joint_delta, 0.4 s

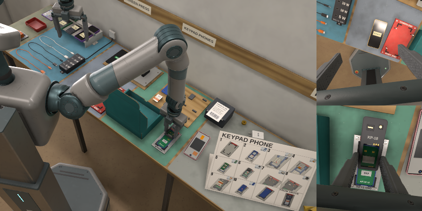R joints -27 133 -52 123 -27 4 -10, 253 -620 43, 0 0 -100, -48 -88 0, 48. L joints 111 8 -85 93 112 -96 87, 518 -66 348, 0 0 -100, 0 -100 0, 128. Torso joints 706. Base. Camera -593 -632 1279, 63 7 -77, 16 -99 5

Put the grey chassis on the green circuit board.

R498491443574482412480498 L500500500499499500499500 B500500500
